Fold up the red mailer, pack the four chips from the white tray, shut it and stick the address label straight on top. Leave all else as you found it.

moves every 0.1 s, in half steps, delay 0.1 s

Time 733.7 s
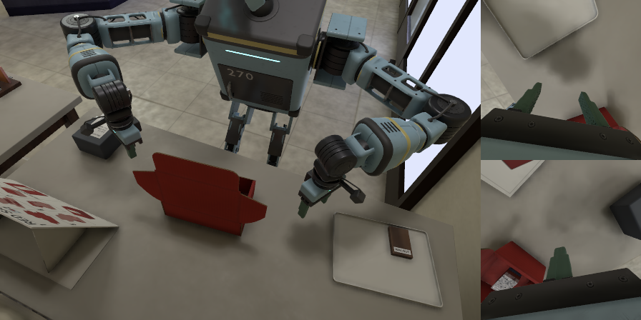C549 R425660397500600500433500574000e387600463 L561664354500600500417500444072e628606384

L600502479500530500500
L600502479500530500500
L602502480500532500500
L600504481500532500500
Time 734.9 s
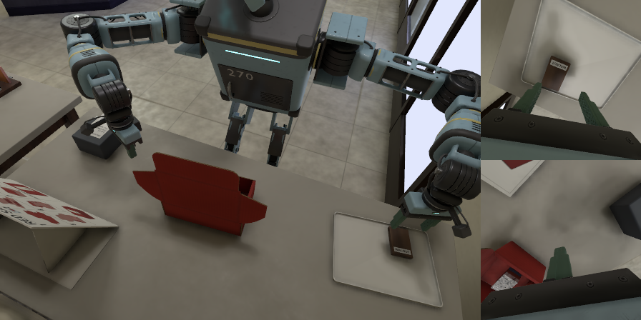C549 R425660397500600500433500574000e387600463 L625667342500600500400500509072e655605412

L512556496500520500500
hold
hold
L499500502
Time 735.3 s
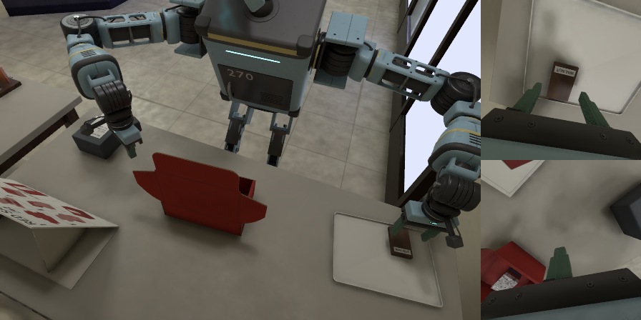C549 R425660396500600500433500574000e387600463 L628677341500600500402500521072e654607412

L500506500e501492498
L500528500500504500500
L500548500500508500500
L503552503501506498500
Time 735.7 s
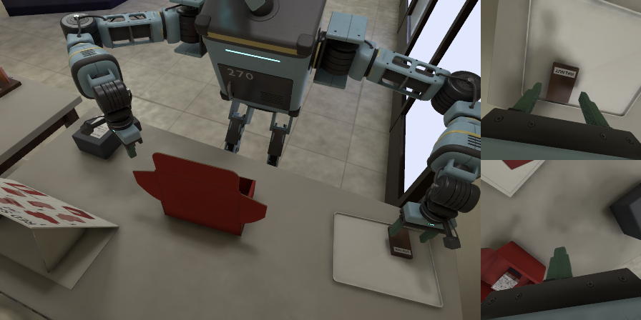C549 R425660397500600500433500574000e387599463 L628680342500600500403500523072e654606411

L502536501
L500524500
L500516500
L500508500
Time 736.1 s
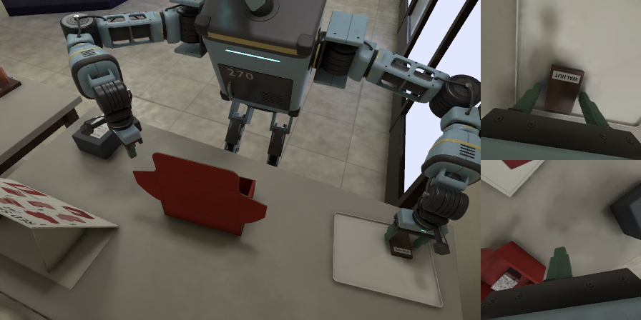C549 R425660397500600500433500574000e387600463 L628688342501600500403500525072e653608410

hold
hold
L500500500500500500460
L500500500500500500460
L500500500500500500460
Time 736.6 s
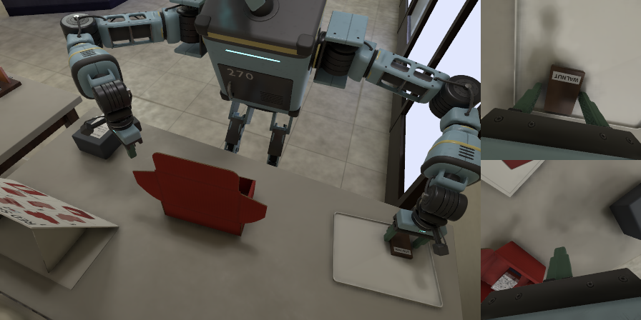C549 R425660397500600500433500574000e387599463 L628688342501600500403501525066e653608409

L500500500500500500490
L500500500500500500490
L500500500500500500490
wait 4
L498456499
L496414500
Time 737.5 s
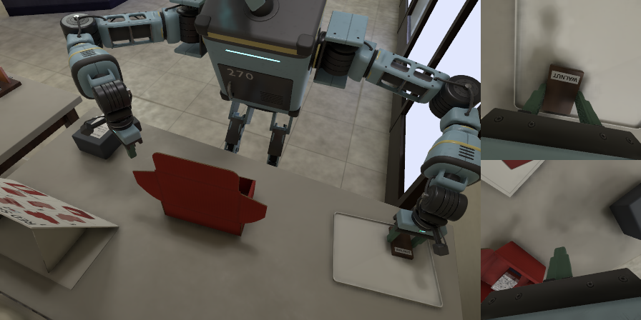C549 R425660397500600500433500574000e387600463 L628688342501600500403501525055e653608409

L474402505500492500500
L449422510502482501500
L426452514500474500500
L407478518500470500500
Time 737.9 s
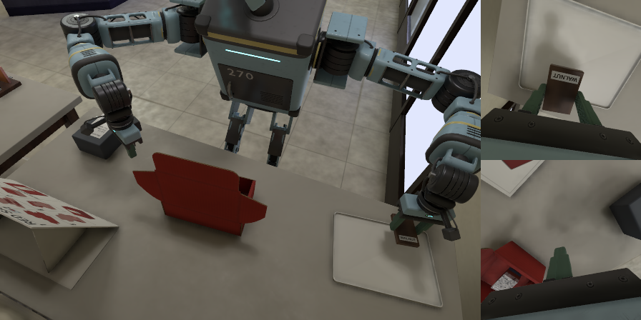C549 R425660397500600500433500574000e387599463 L621669343500600500401500516055e654605411

L398490520500466500500
L398492520502466501500
L398492520502466501500e466496455
L398494520500466500500
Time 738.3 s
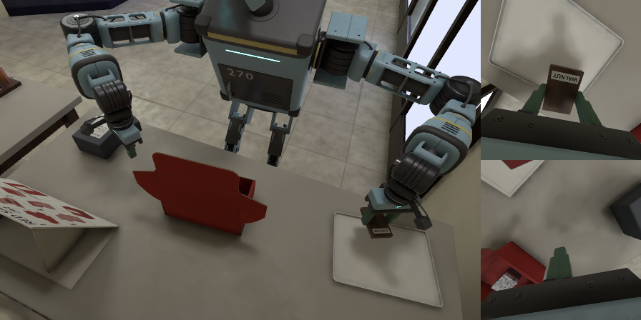C549 R425660397500600500433500574000e387600463 L599667347500600500400500492055e650606405

L397492518500464500500
L398494520500464500500
L398492520500466500500
L398492520499466502500
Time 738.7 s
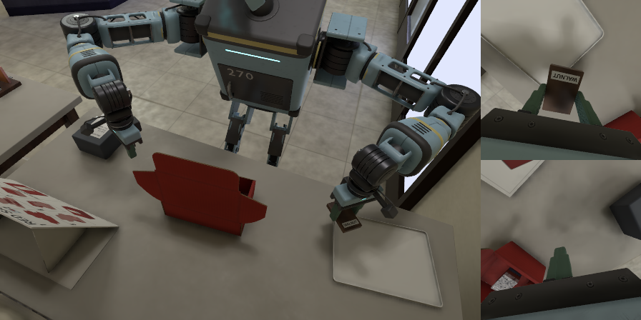C549 R425660397500600500433500574000e387599463 L577666351501600500406501466055e641606395

L398492520499466502500e436494449
L400494519500466500500e433496452
L400494521500464500500e426500454
L399496523500464500500
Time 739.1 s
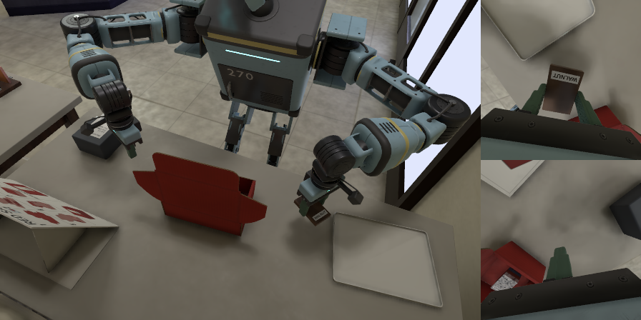C549 R425660397500600500433500574000e387600463 L555664355500600500418500443055e628606384

L400500525500466500500
L399500527500466500500
L401502528499466502500
L400504530499466502500
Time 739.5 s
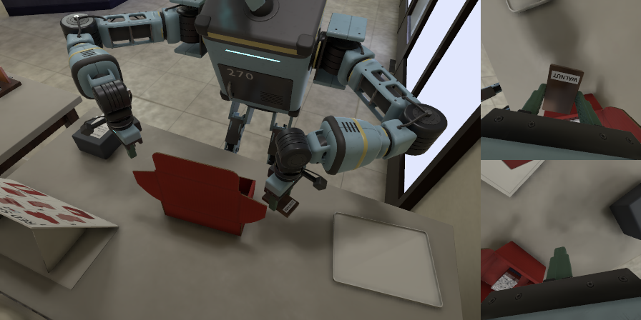C549 R425660397500600500433500574000e387600463 L533664360501600500435501424055e610607375

L400504530500466500500e407500481
L400504530500466500500e404498486
L400502530498464499500
L401504528497466501500
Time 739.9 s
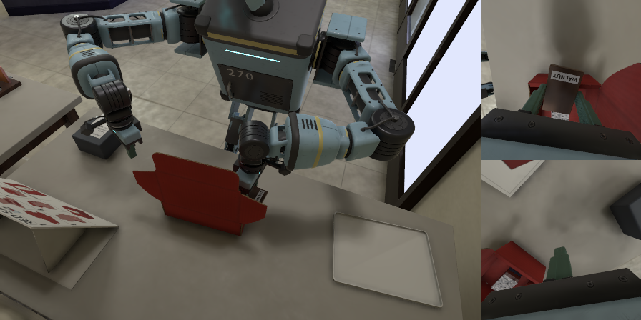C549 R425660396500600500433500574000e387600463 L511665366501600500456501410055e590607371

L401504528499476502500
L407502528500486500500
L441500520500494500500
L480500507
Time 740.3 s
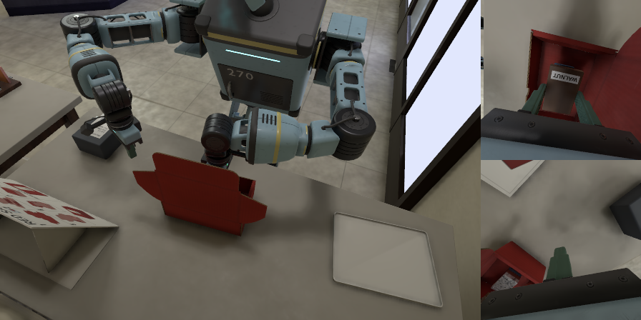C549 R425660397500600500433500574000e387599463 L491665372501600500471501404055e569609372

L501500498
hold
L501504498
L500520500
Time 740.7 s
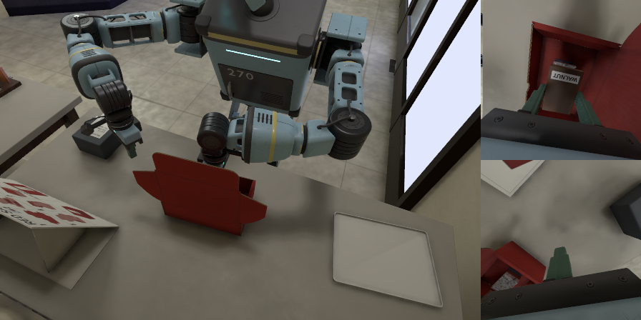C549 R425660396500600500433500574000e387599463 L490666372500600500472500404055e566609372

L500538500
L500546500
L500546500
L500536500
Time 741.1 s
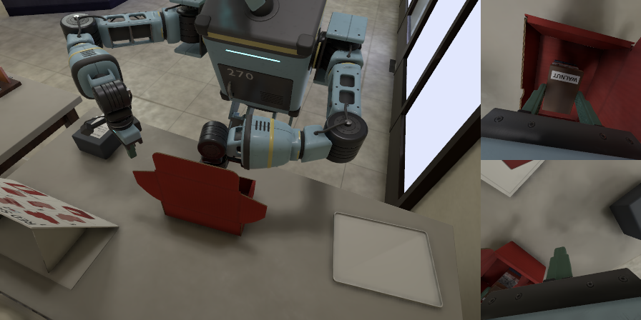C549 R425660397500600500433500574000e387599463 L490674372501600500471500404055e566612373

L502526501
L500516500
L500512500500500500510
L500506500500500500509
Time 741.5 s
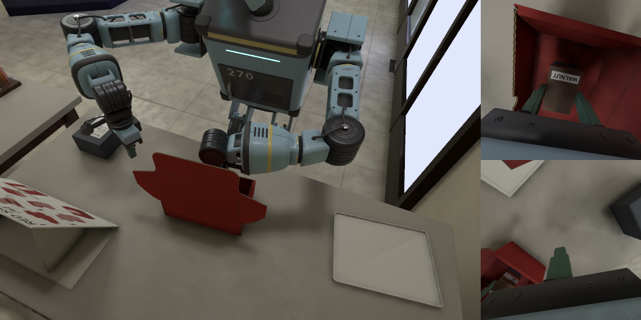C549 R425660397500600500433500574000e387599463 L490679372500600500471500404056e566616373

hold
hold
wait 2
R501492487501514492540 L502468501
R501486475504528484540 L505438498
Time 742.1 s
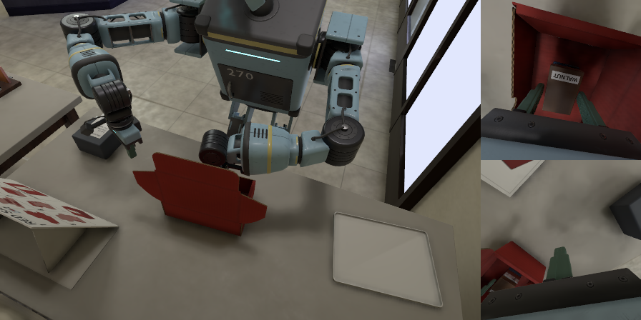C549 R425660396500600500434500575000e387599463 L490679372501600500471500404064e566616373

R503482471505532481540 L520428493
R503482471505532481528 L535434488500500500500
R503482469503534482500 L527422491497500501500
R503482469503534482500 L510406497495500502500e512442496
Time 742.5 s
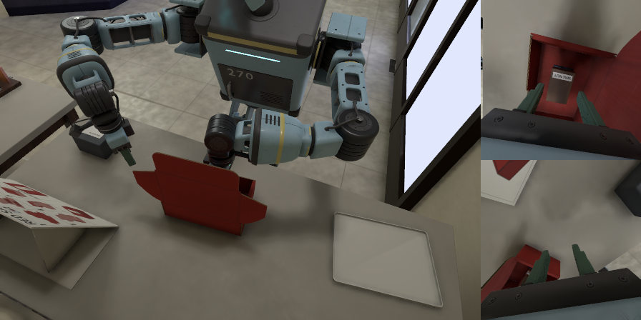C549 R425656390515599502454505589044e388600460 L495664371500600500471500404064e571609371

R500484472504534480500 L500398500493500502500
R501484470504532480500 L498398499493500502500
R503484469503532482500 L496398499493500502500
R506486468503534482500 L496400494493500502500
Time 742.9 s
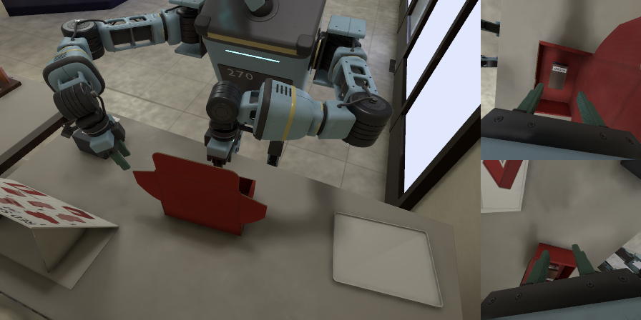C549 R426652383529596500478507597044e389601458 L495642371498600494471494404064e573597371

R507490466505534481500 L491400490493500502500
R507496466505532481500e507502488 L487402484493500502500
R509498467503532482500 L482408474493500502500e482434519
R509498467503534482500 L477418461493500502500e478430524
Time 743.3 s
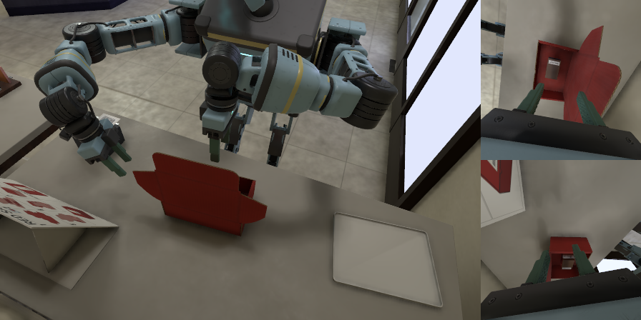C549 R427651376541591494504505600044e391602455 L493620368497599489472489405064e570586373

R509500467503534482500 L473452438491500501500
R508502469503530482500 L473490421493500502500
R506500479502518488500 L482506441495500502500
hold
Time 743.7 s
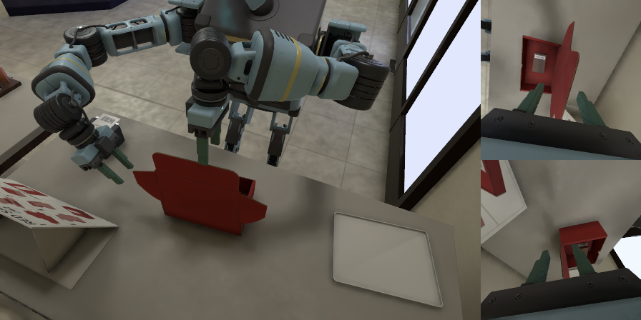C549 R429651370551585486527500596044e392604453 L488612355496599484472484405064e564577377

R502498501
hold
hold
hold
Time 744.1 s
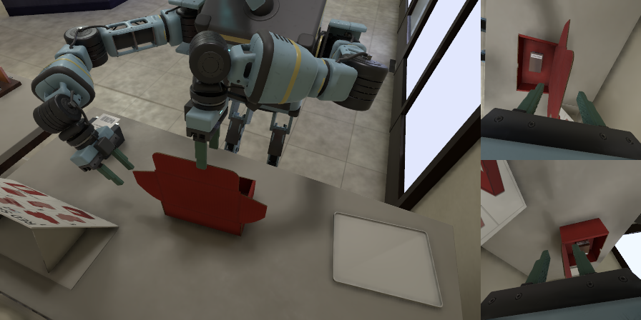C549 R429650369551585485528500596044e392604453 L488612354495598483472483406064e563577377

hold
L500500500
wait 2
R543500489 L500516504
R586500478497500501500 L504532512
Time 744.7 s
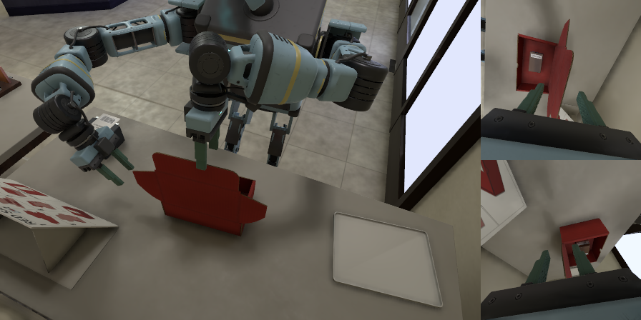C549 R430650369551585485528500596044e392604453 L488612354495598483472482406064e563577377

R606500470 L506540511
R602500471 L504534506
R580500477 L500520504
R553500484 L499506502
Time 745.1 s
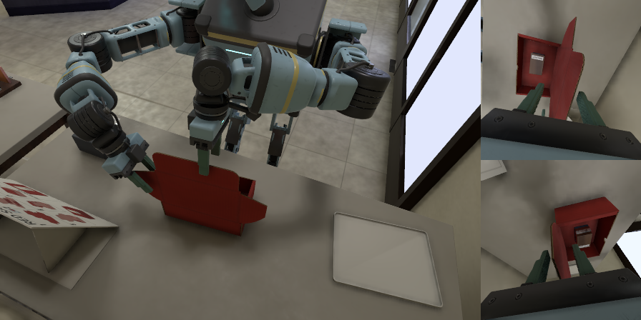C549 R451651363551585485528500596044e397604445 L489620356495598483472482406064e565581375

R526498493
R510500497
hold
R500500500498500499460
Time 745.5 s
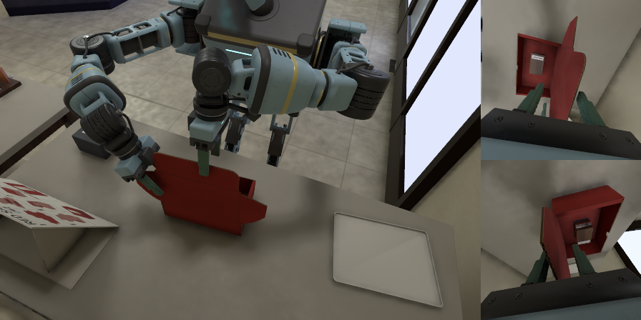C549 R456650362551585485528501596044e400604441 L488620356495598483472482406064e566581375

R500500500498500499460
R498500499500502500463
hold
hold
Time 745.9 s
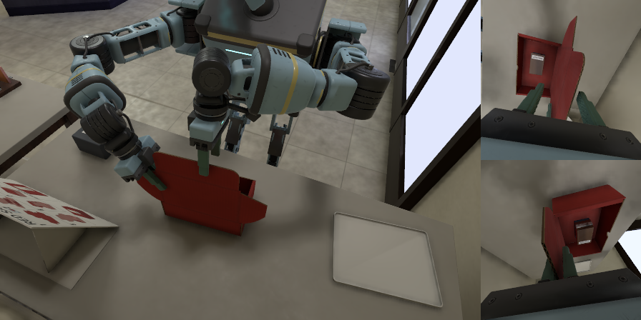C549 R456650362551585484529501596003e400604441 L488620356495598483472483406064e566581375

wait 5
R501498503
hold
L501498503
R500498500500498500500
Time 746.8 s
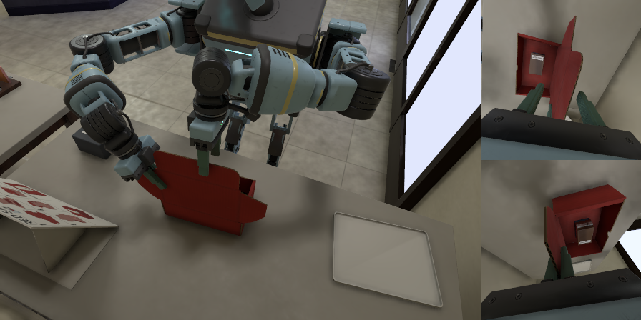C549 R456650362551585484529501596003e400604442 L488620356495598483472483406064e565581375

hold
L501500503
L504502517
L510502534
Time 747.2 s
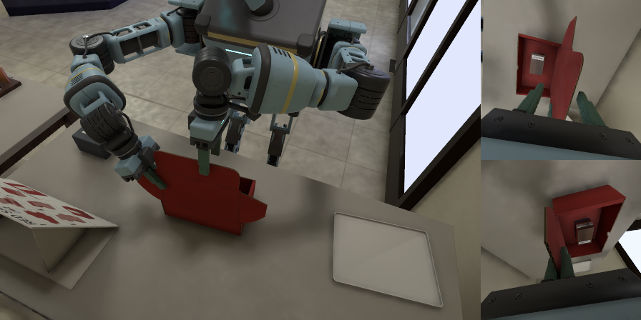C549 R456650362551585484528501596003e400604442 L489620356495598483472483406064e566581375

L512504541504500500500
L513506539508500497500
L511514537510502495500
L511522537510502495500
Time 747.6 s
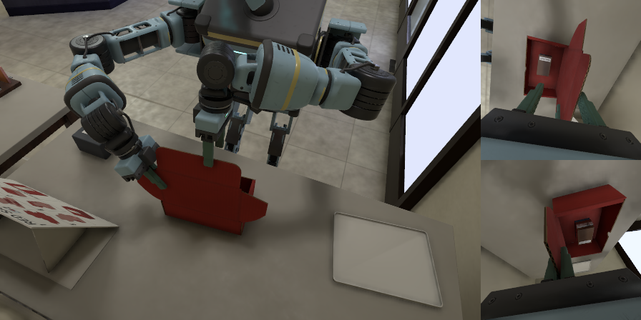C549 R457650362551585484528502596003e400604442 L491621364496599485472485405065e568581375

L510528534512500496500
L510532530515500495500
L508536523517500494500
L506540517515500495500
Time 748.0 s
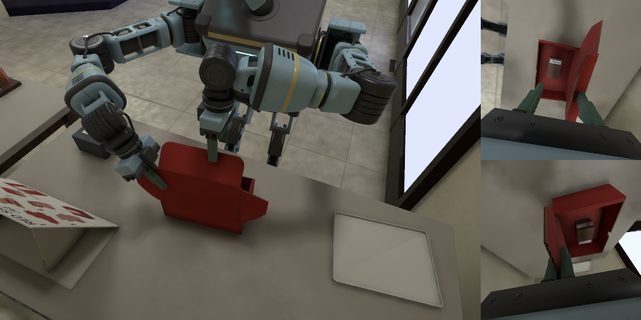C549 R457650362551585483528503596003e400604442 L493625370498600493471492405064e569584374

L505544510510500495500
L504544506
L502542501
L501538498
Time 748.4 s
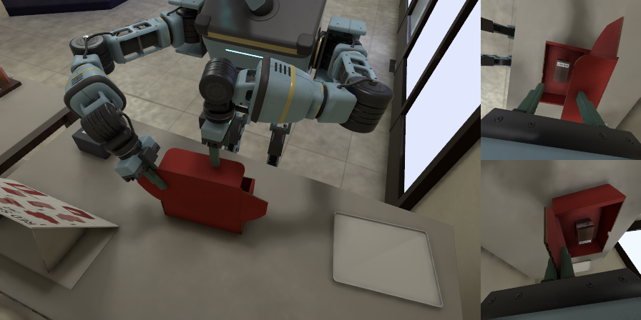C549 R456650362551585484528502596003e400604442 L493632373500600500471500404064e569589373

L500536496
L500532496
L500530494
L500524496
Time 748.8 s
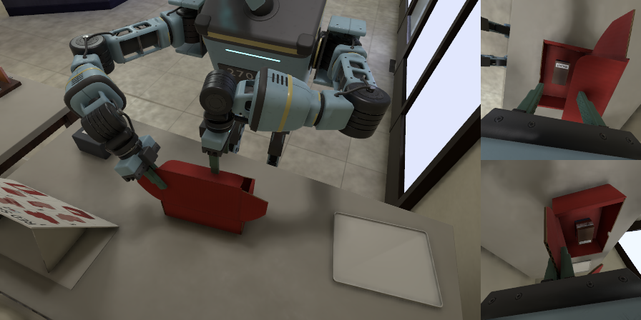C549 R456650362551585484528502596003e400604442 L493638372500600499471499404064e569592372

L503496503e502490501
Re501492498 L506464513
L505440510
L504428500502496501500
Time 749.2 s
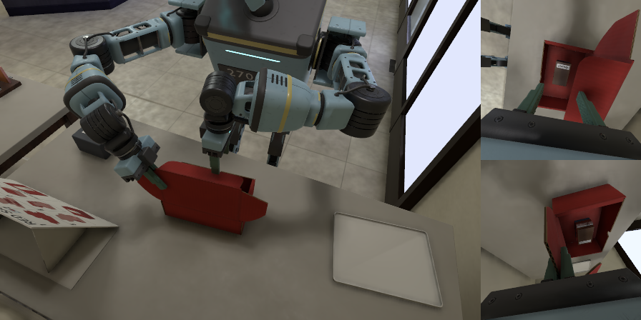C549 R456650362551585484528501596003e400604441 L494637373500600500471500404063e570590372

L517432483505486504500
L538444470508474507500
L558466462509468510500
L567484462511466511500
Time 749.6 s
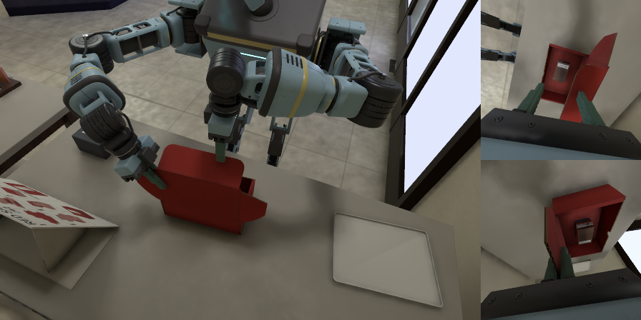C549 R456650362551585484528501596003e400603442 L498623371497600503481502402064e574584373

L571496461512468509500
L570500459512468509500
L568504458510468508500
L565506454510466508500
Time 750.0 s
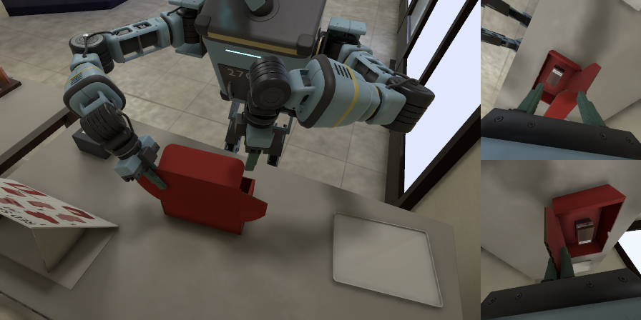C549 R456650362551585484528501596003e400603441 L513621362488599509504510401064e592587372

L556514449510466508500
L547524441511468511500
L536532435511468511500
L532534433510466508500e528516506
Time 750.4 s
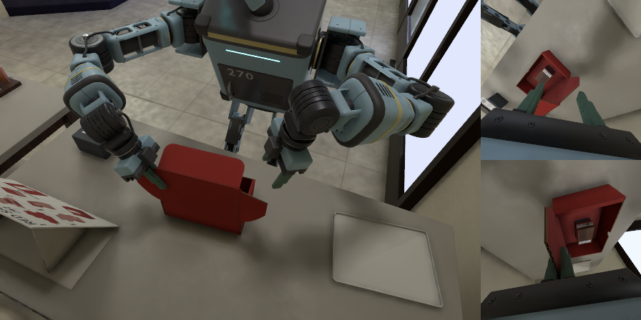C549 R456650362551585484528501596003e400603442 L525624351478597513528518406064e604592374

L528534434510466508500
L527536435509468510500
L520550443509468510500
L509562454509468510500
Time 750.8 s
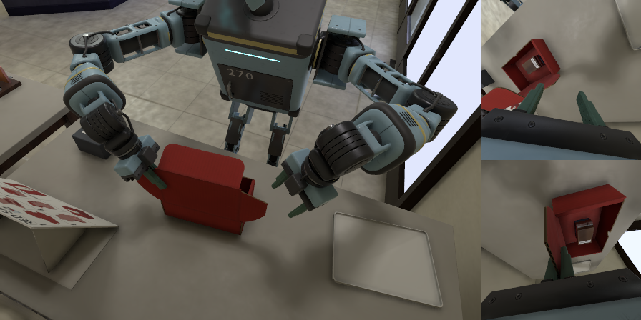C549 R456650362551585484528501596003e400603442 L532632337468594514548528417064e609597375

L496572473509466510500
L488570487510468508500
L490544494507480505500
hold
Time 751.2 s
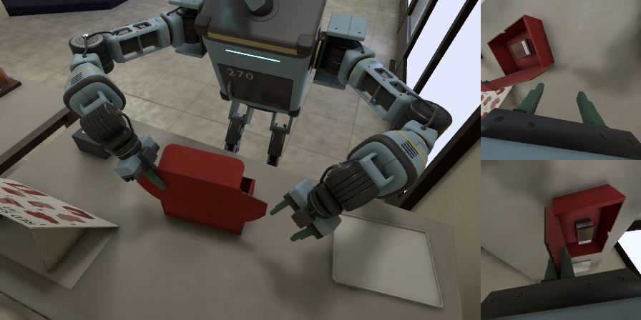C549 R456650362551585484528501596003e400603442 L532646330459590512564538433064e611605375

L500500500
hold
hold
hold
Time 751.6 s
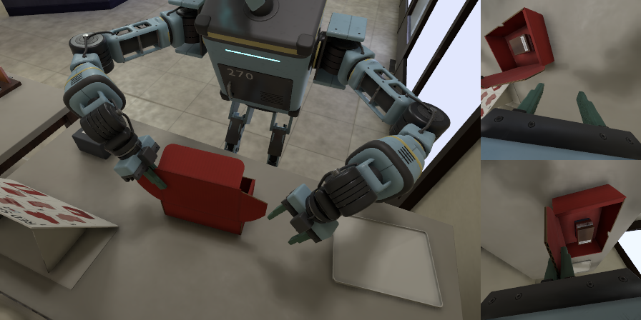C549 R456650362551585484528501596003e400603441 L531648330458590511566539435064e611606375

L497500514500498500500
L492500527
L492500527500498500500
L492500520
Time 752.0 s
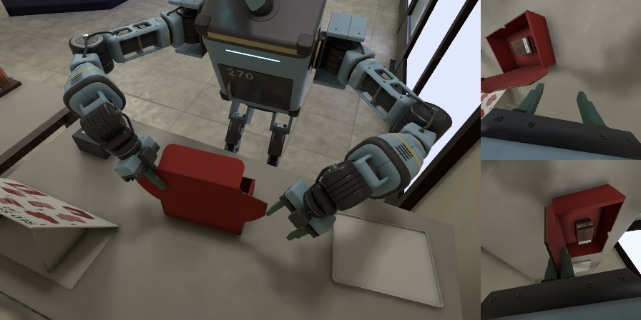C549 R456650362551585484528501596003e400603442 L530648333458590511566539436064e612606376

L493500519
L494500521
L493502523
L494502526499502502500
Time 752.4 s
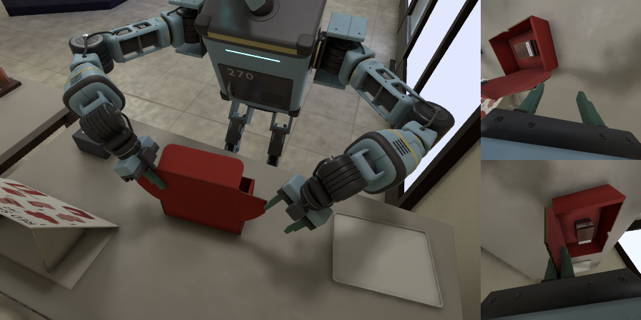C549 R456650362551585484528501596003e400603442 L530648337458590510567539436063e614606377

L492500525497508503500
L489500524492518503500
L485500522489526506500
L481500522486530509500
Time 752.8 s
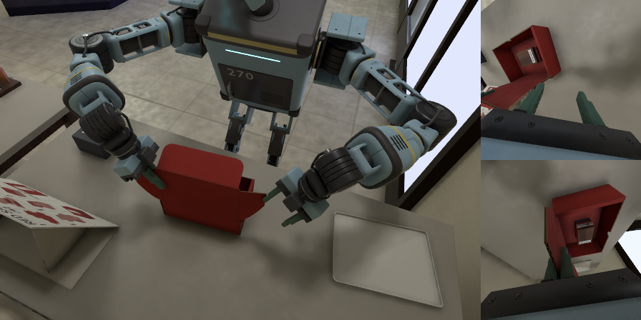C549 R456650362551585484528501596003e400603442 L529648342457590511560537429063e616606378

L476502523484532509500
L473504524484534509500
R504500500 L470502523484534509500e493502497
L469500518484534509500e489500496
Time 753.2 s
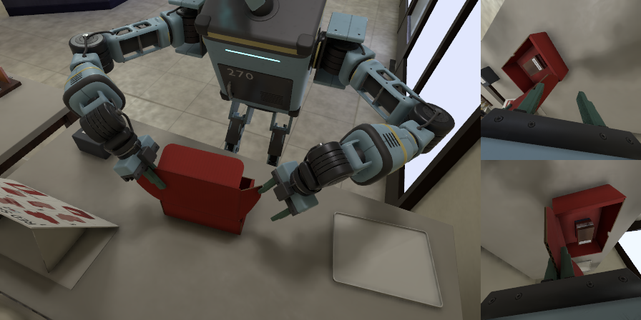C549 R456650362550585484528502596003e400603442 L524648347454588511539531413064e616608377

L466498517484532507500
L460496514484532507500
L457496511484532509500
L454494508484532509500
